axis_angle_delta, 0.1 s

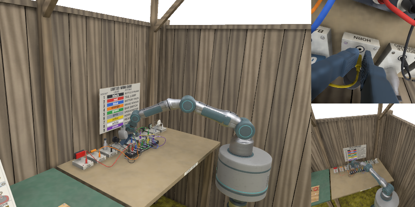R 829 282 902, 42 6 -91, 9 99 10, 10. Base. Camera -178 1619 1619, 47 -85 -23, -87 -49 5

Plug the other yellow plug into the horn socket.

position: -0.2 0.0 -0.5; rotation: -0.16 -0.99 0.00 0.5; gripper: 0.5
